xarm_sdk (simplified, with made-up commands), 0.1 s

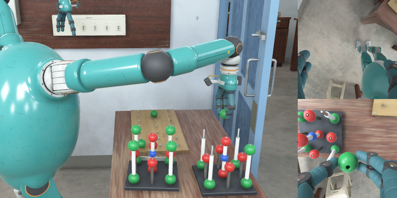R 473 -535 194, 0 1 -100, 48 88 1, 28, tips 0 -23 146, 12 22 146, -12 23 147. L 294 326 389, 0 0 -100, 0 -100 0, 126, tips 0 75 145, 12 -74 147, -12 -74 147. Base. Camera -439 -1275 657, 58 74 -34, 79 -61 1
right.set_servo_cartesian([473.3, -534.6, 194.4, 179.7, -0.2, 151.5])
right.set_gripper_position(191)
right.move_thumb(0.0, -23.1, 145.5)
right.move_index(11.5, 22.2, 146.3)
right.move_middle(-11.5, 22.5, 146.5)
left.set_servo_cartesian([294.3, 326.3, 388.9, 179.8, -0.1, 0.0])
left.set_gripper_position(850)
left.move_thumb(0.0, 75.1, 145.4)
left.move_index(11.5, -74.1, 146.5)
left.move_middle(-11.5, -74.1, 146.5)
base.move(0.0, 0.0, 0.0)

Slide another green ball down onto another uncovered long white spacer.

right.set_servo_cartesian([473.6, -579.7, 195.4, 180.0, 0.1, 151.4])
right.set_gripper_position(89)
right.move_thumb(0.0, -17.6, 144.0)
right.move_index(11.5, 18.2, 145.2)
right.move_middle(-11.5, 17.7, 145.3)
left.set_servo_cartesian([294.4, 326.3, 388.9, 179.9, -0.1, 0.0])
base.move(-0.2, -0.1, 0.0)
